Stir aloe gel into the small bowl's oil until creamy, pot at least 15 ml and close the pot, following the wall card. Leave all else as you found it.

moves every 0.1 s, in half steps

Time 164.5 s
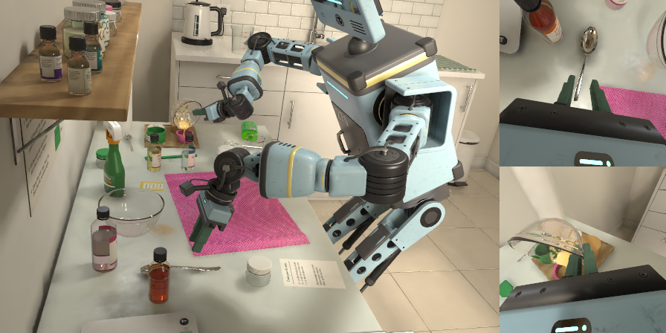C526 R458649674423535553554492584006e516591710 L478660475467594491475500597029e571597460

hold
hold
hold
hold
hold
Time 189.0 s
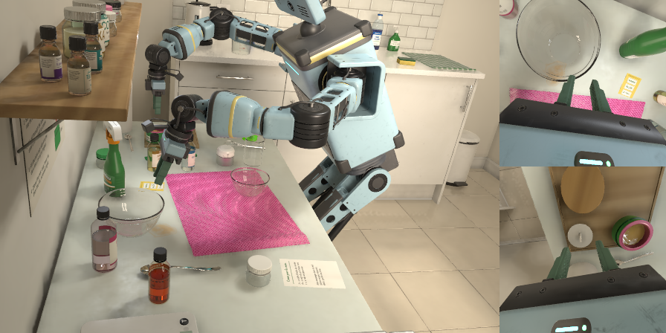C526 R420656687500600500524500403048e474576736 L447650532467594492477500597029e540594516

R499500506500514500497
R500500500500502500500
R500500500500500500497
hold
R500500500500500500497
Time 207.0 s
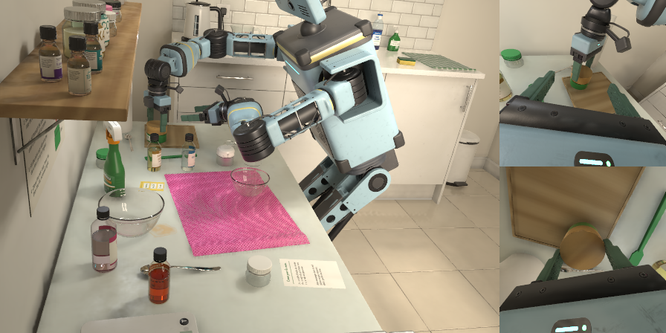C526 R425663660499600500562501421074e471593720 L455642649409526532534500594099e510623553

R502508496500580500500
R501508497500580500500
R501506497500580500500
R502506496500580500500
R502508496498580501500
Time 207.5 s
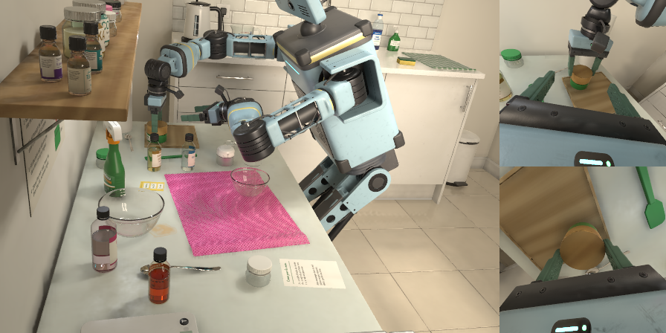C526 R425663660500600501492500400074e471594720 L455642649409526532534500594099e510623553

R501508497498580501500
R500506496500580500500
R500506496500582500500
R498506497500582500500
R497506499500580500500
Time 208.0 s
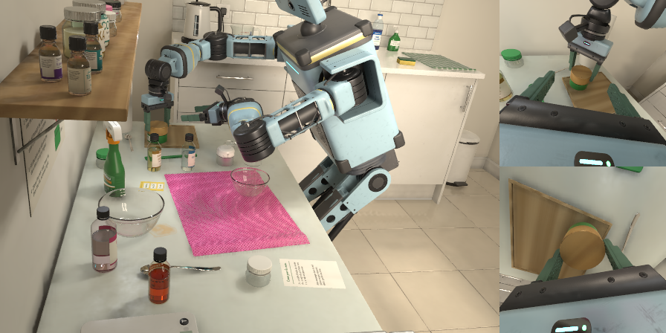C526 R425663660500600500426500433074e471595721 L455642649409526532534500594099e510623553

R497506499500580500500
R498508501501580502500
R498508501501582502500
R498508504500582500500
R497508502500570500500
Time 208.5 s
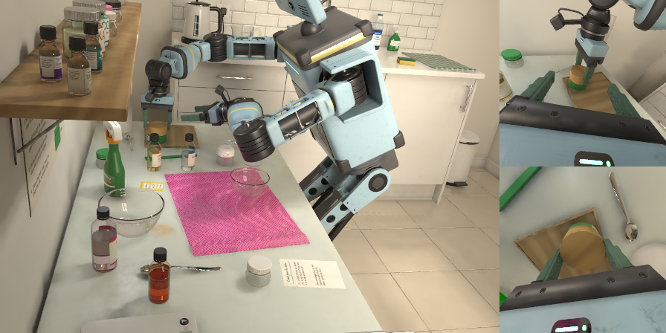C526 R425663659499600500400499502074e471597721 L455642649409526532534500594099e510623553

R497508502500540500500
hold
R499508503502504499500
hold
hold
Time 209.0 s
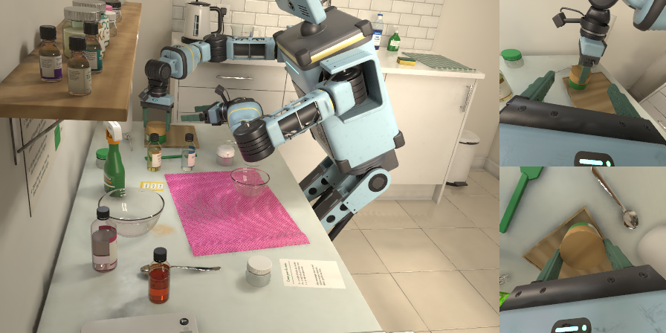C526 R425663660499600500402499520074e471597721 L455642649409526532534500594099e510623553

R499508503500500500514
hold
R500502500
hold
R502498499500490500500
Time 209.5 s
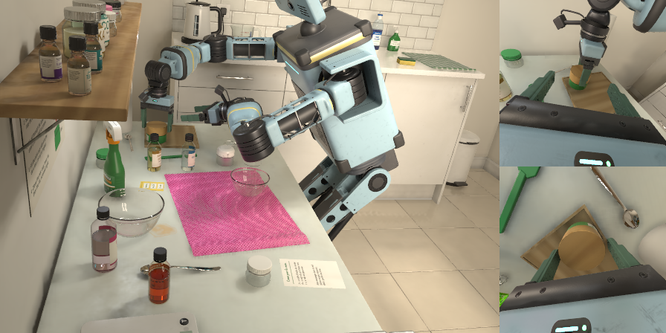C526 R425664660499600500402499520088e471598721 L454642649409526532534500594099e510623553

R500500500500460500500
R500502500499434498500
R500500500499424498500
R499500498500422500500
R500500500500422500500
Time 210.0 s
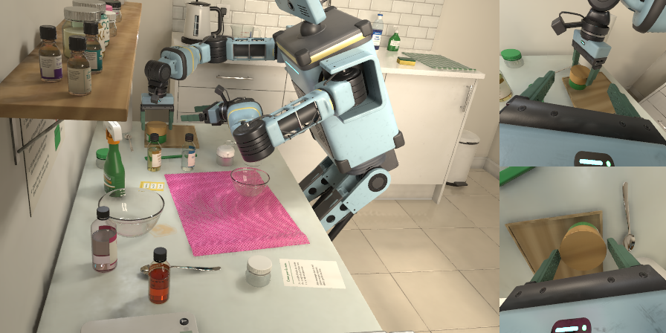C526 R425664660500600500407500464088e471598721 L454642649409526532534500594099e510623553

R500500500500420500500
R500500500500420500500
R500500500500422500500
R500500500500422500500
R500500500500422500500
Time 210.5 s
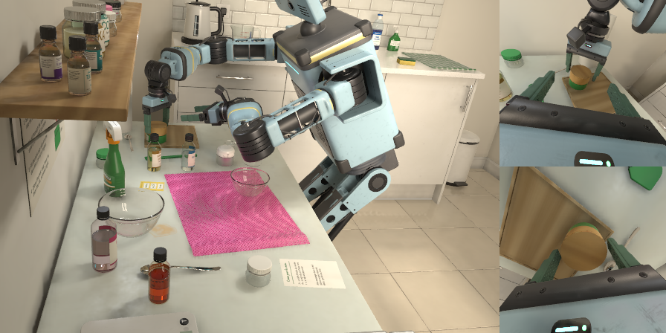C526 R425664660500600500457500410088e471599721 L454642649409526532534500594099e510623553

R500500500500422500500
R500500500500422500500
R500500500500422500500
R500502500500422500500
R500502500500422500500
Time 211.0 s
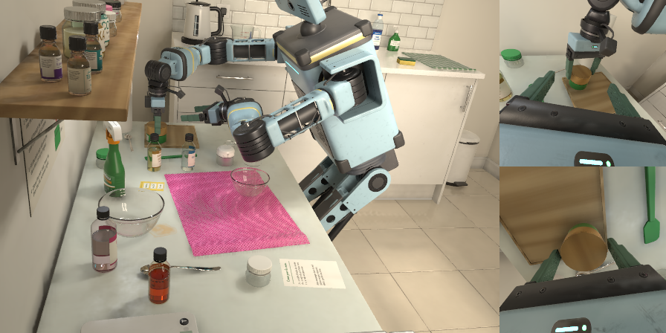C526 R425664660499600500529500404088e471600721 L454642649409526532534500594099e510623553

R500500500500420500500
R500500500500420500500
R500500500500422500500
R500500500500422500500
R500500500500422500500
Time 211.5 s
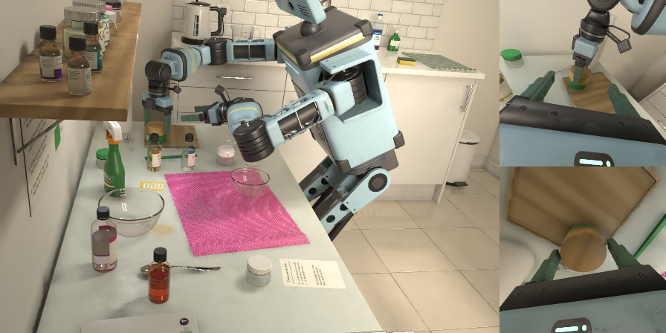C526 R425664660499600500586500450088e471601721 L454642649409526532534500594099e510623553

R500500500500422500500
R498500501500422500500
R498500501500422500500
R500500500500422500500
R500500500500422500500
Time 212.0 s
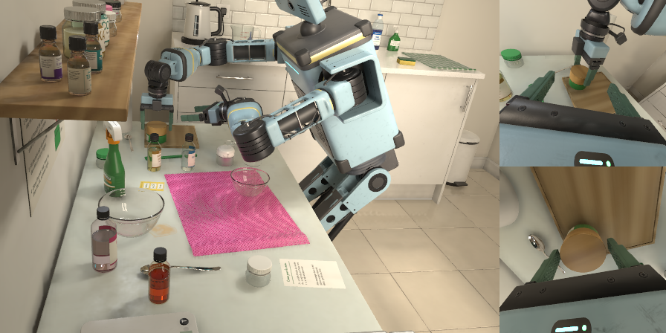C526 R425664660500600499598501521088e472601721 L454642649409526532534500594099e510623553

R500500500500420500500
R500500500500420500500
R502500499500422500500
R500500500500422500500
R500500500500422500500
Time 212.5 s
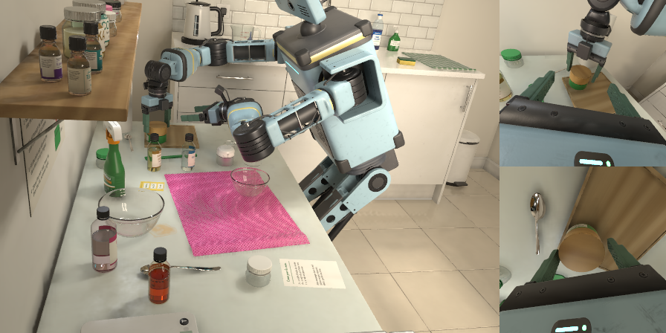C526 R425664660500600500557500582088e472602721 L454642649409526532534500594099e510623553

R500500500500422500500
R500500500500424500460
R500500500500448500460
R500500500500480500460
R500500500500496500490
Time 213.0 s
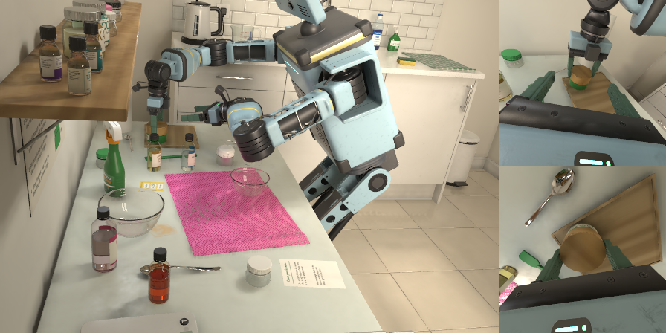C526 R425664660500600500507500600074e472602721 L454642649409526532534500594099e510623553

R500502500500500500490
R499506498500500500490
R499508498
R500510500
R500510500500502500500
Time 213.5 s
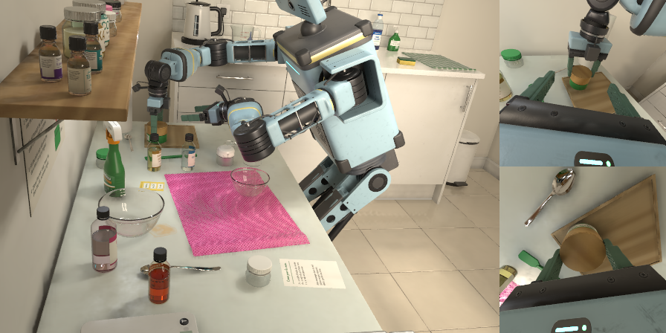C526 R425664660500600500507500600074e472602721 L455642649409526532534500594099e510623553

R500510500500528500500
R500510500500560500500
R499508498500576500500
R499508498500580500500
R499508498500580500500
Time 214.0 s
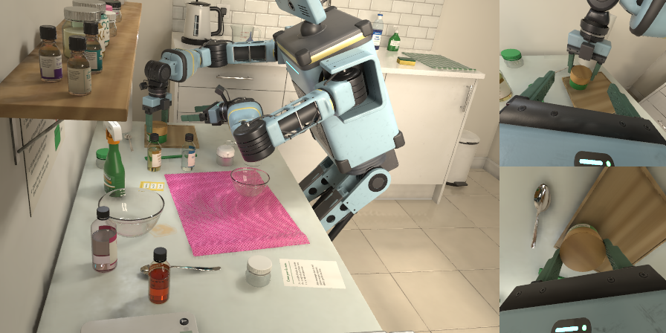C526 R425664660500600500555500584074e472603721 L455642649409526532534500594099e510623553

R499508498500580500500
R499508498500582500500
R499508498500582500500
R499508498501582502500
R499506498501580502500
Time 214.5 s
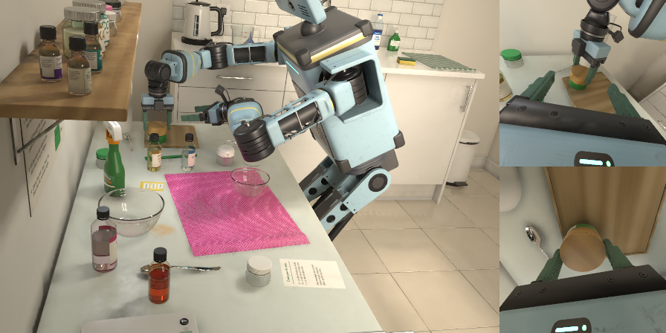C526 R425664660500600500597500523074e472606721 L455642649409526532534500594099e510623553

R499506498500580500500
R499508498500580500500
R499508498501582502500
R498508501501582502500
R498506501500580500500
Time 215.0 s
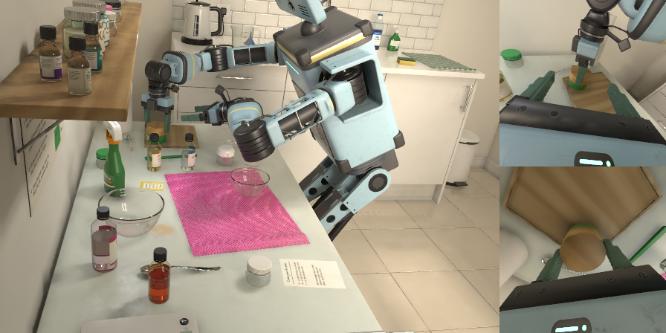C526 R425664660500600499587500451074e473608721 L455642649409526532534500594099e510623553

R498508501502580499500
R498508501503582501500
R498508501501582502500
R499508503500582500500
R499508503502582499500
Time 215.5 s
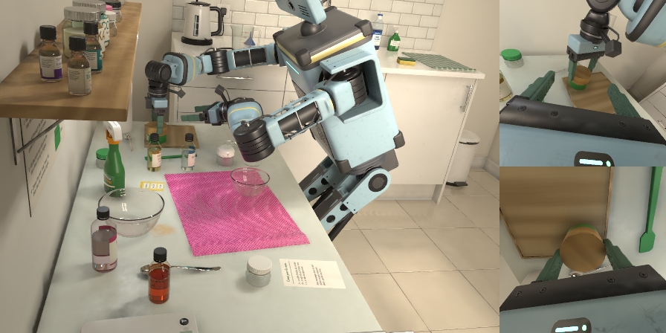C526 R425665660499600499530499405074e474611720 L455642649409526532534500594099e510623553

R499508503502576499500
R498508504502548499500
hold
hold
R499476506
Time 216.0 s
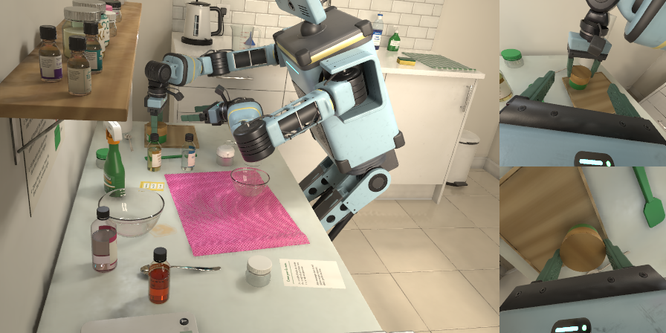C526 R425665659500600499495499400074e474613720 L455642649409526532534500594099e510623553

R501446509e493470511
R510430520
R523434533
R529442546
R530446552 L498500508500506500500
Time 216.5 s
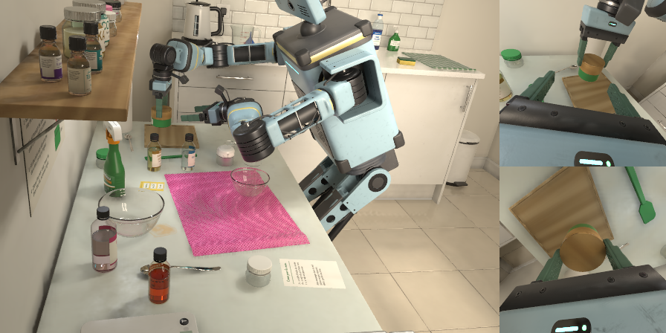C526 R429649667499600500495500400074e474607729 L454642649409526532534500594099e510623553

R533450555e512476564 L491492539500530500500
R534450554e513462565 L486480571501556502500
R533450552500500500500e514458562 L487476584503568501500
R529454550e516454559 L488480581502566499500
R519470530 L481492567500542500500
